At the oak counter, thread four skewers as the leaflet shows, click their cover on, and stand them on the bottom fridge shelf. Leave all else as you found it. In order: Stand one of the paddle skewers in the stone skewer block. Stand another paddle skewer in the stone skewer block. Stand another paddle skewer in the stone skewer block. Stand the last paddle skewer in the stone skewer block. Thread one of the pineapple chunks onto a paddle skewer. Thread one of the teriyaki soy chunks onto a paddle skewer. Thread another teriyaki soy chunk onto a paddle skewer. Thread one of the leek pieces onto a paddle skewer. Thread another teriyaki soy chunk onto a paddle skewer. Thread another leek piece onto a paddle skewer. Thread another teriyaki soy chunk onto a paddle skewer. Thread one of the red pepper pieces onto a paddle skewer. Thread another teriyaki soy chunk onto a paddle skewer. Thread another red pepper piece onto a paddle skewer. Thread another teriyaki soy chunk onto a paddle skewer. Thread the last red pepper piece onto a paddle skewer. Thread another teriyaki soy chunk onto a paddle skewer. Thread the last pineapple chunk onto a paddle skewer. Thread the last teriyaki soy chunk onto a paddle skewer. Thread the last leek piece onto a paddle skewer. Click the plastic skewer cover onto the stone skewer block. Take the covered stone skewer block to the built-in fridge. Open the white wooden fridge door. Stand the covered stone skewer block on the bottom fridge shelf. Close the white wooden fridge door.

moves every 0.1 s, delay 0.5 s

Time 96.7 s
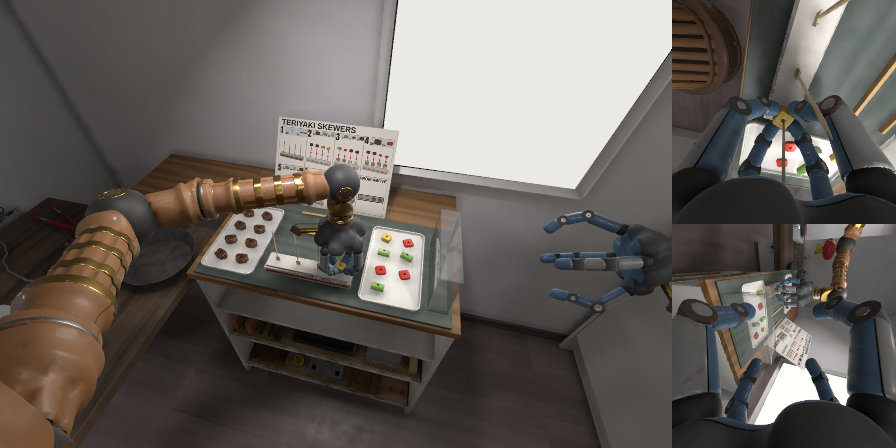C544 R615623353408533522494433574112t500434679i566500679m500566678r434500678e654634242 L504669385500600500424500565027t500522678i522500678m500475679r479500678e405594352 E507545

L499498499t500502501i503500501r497500501
L499490499
L499480499m500499500
L499469499
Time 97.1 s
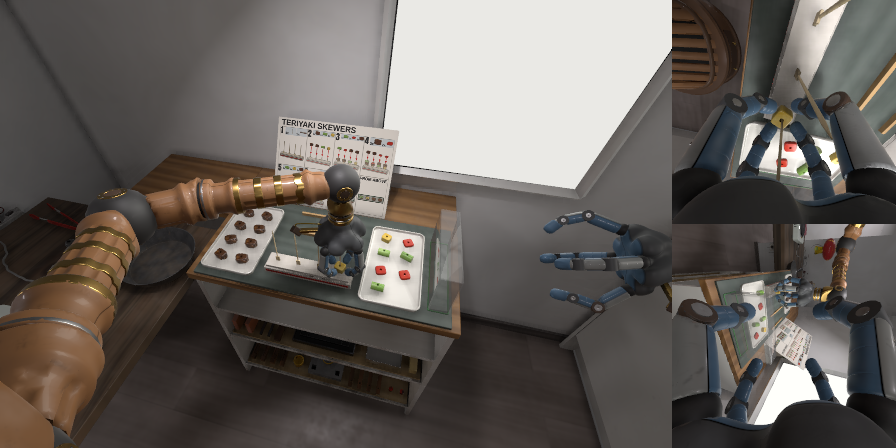C544 R615623353408533522494433574112t500434679i566500679m500566678r434500678e654634242 L504669385500600500424500565041t500530678i529500678m500469678r471500678e405594352 E507545

L499460499
L499452499e502474506
L497449499e501469506
L490452502499504500500
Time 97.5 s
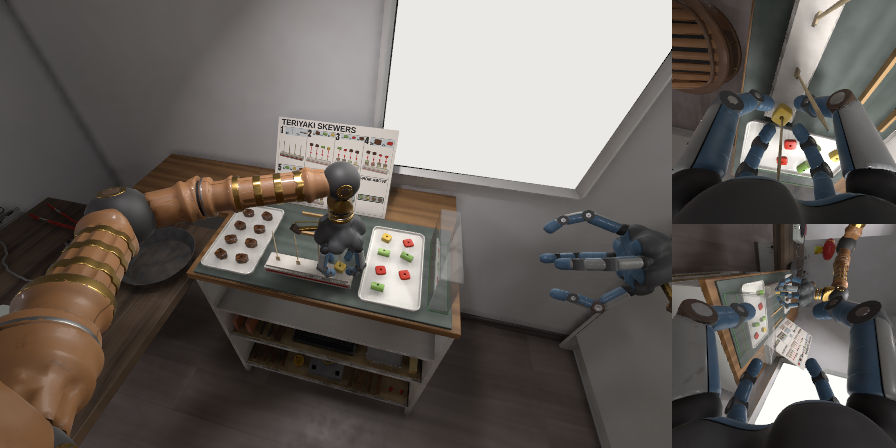C544 R615623353408533522494433574112t500434679i566500679m500566678r434500678e654634242 L504666385500600500424500565046t500533679i533500679m500468679r467500679e405594352 E507545

L479461504499508500500
L463478507499509500500
L451493509500510500500
L445499511500510500500e462499481
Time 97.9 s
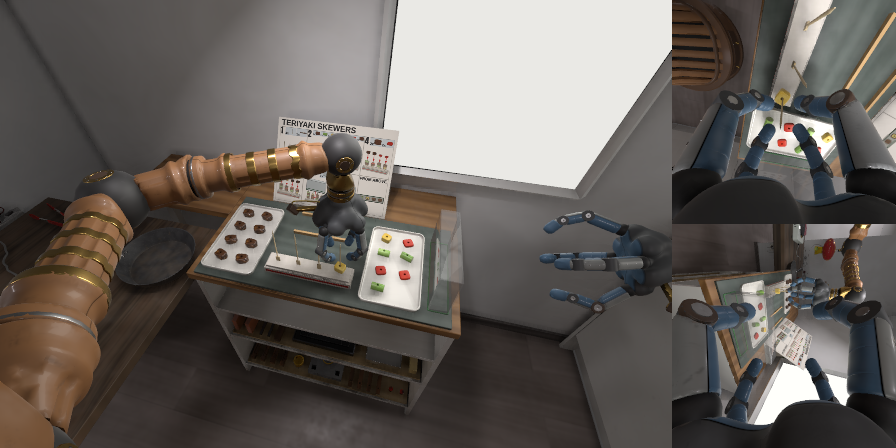C544 R615623353408533522494433574112t500434679i566500679m500566678r434500678e654634242 L504648385500600501424500565047t500533679i533500679m500467679r467500679e404586353 E507545

L445500511500510500500e464497480
L446500510500509500500e466497479
L447499510500509501500
L446499510500510501500
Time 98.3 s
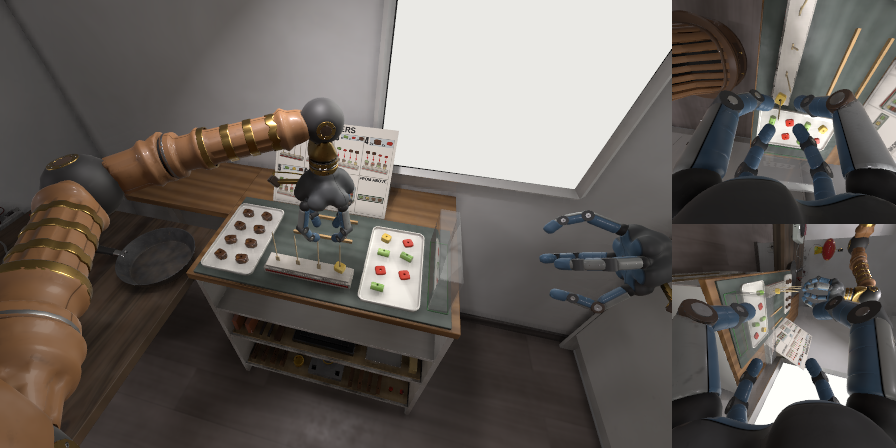C544 R615623353408532522494433574112t500434679i566500679m500566678r434500678e653634242 L492635387500600500432500573047t500533679i533500679m500467679r467500679e397577352 E507545

L446500511500510500500
L446500511500510500500e475499478
L447502510500510501500e477496479
L452510509500510501500e481502481
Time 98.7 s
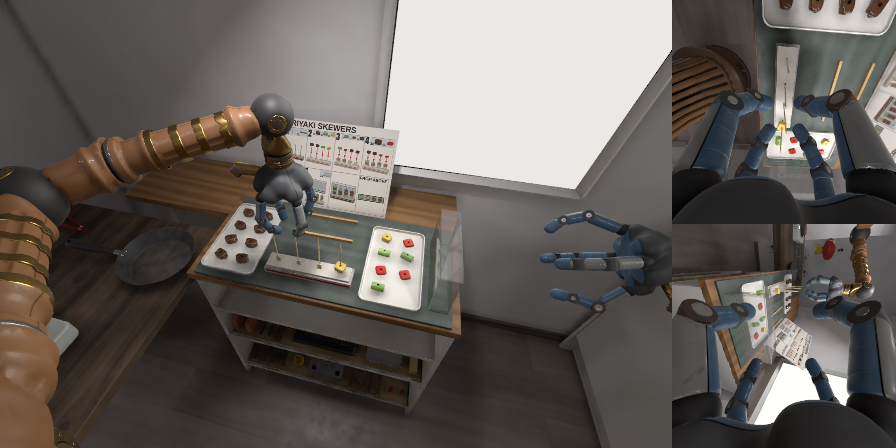C544 R615623353408533522494433574112t500434679i566500679m500566678r434500678e654634242 L469635392500600500444500583047t500533679i533500679m500467679r467500679e380576342 E507545

L459520507500510500500e486509484
L471529505501510500500
L483535503501509501500
L492536501500508501500
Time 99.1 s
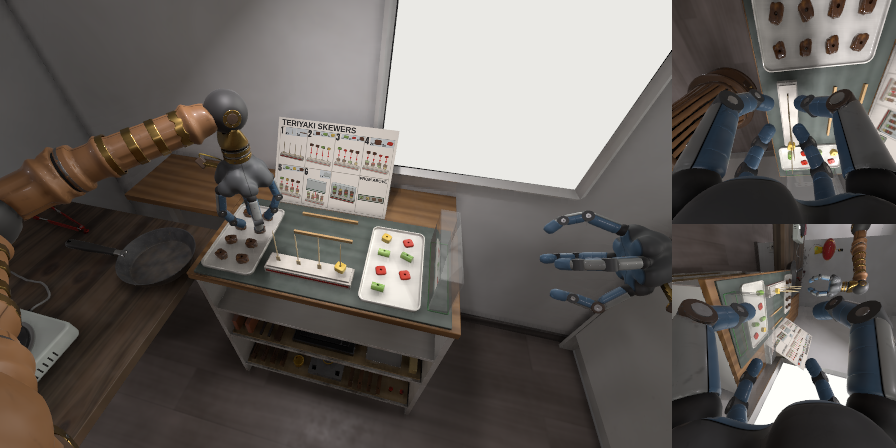C544 R615623353408533522494433574112t500434679i566500679m500566678r434500678e654634242 L446635397500600500458500591047t500533679i533500679m500467679r467500679e368577331 E507545

L498534499501507500500
L500531498501506500500e502513499
L500527499501505500500
L500524499501504500500
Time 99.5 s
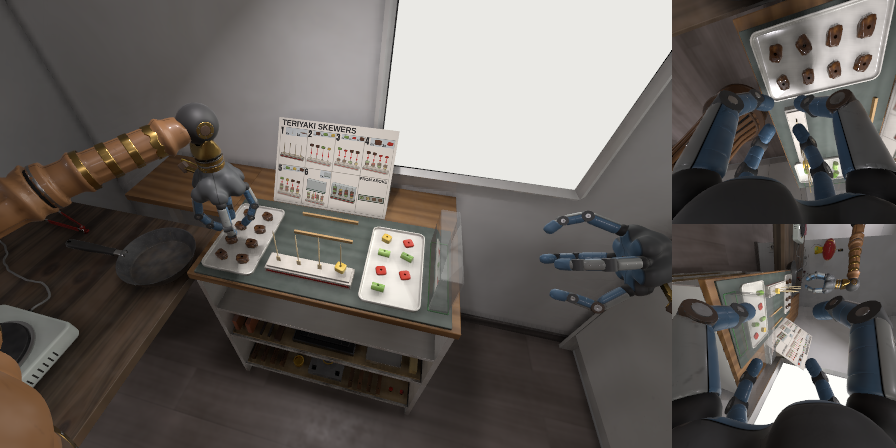C544 R615623353408533522494433574112t500434679i566500679m500566678r434500678e654634243 L431645400501600500472500596047t500533679i533500679m500467679r467500679e360580323 E507545

L500522499500504500500
L500518499
L500515499
L499511499
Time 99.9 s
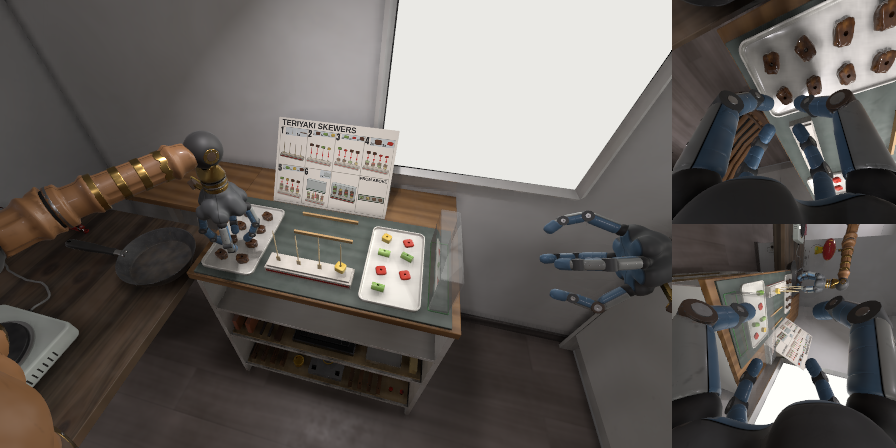C544 R615623353408533522494433574112t500434679i566500679m500566678r434500678e654634243 L429660400500600500482500598047t500533679i533500679m500467679r467500679e360587321 E507545

L499508499501500500500
L499505499
L500503499
hold
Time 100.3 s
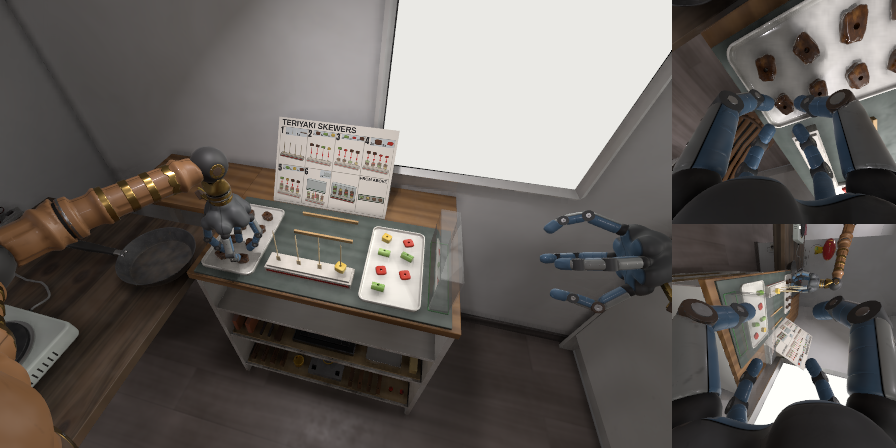C544 R615623353408533522494433574112t500434679i566500679m500566678r434500678e654634243 L430669400500600499487501599047t500533679i533500679m500467679r467500679e362592321 E507545

hold
hold
L500502499500497500500
L500504499500493500500
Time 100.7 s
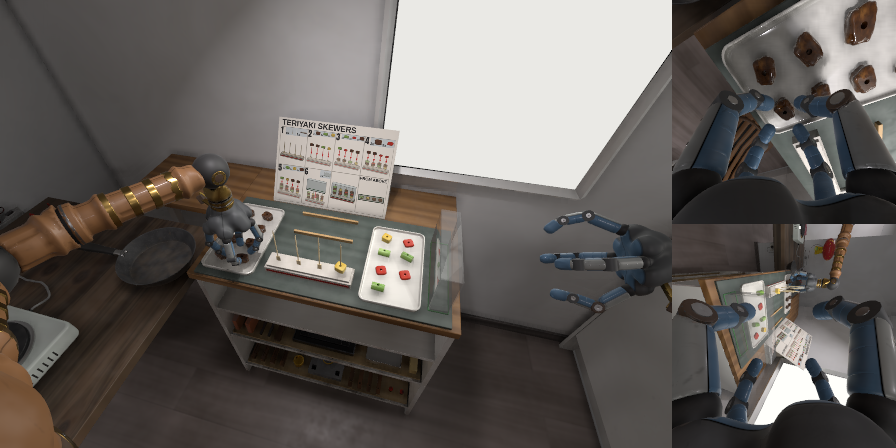C544 R615623353408533522494433574112t500434679i566500679m500566678r434500678e654634243 L429673400500600500487500599047t500533679i533500679m500467679r467500679e362595320 E507545

L500506498500491500500
L501507498500491500500
L501509499500493500500
L500510499500496500500
L500509499
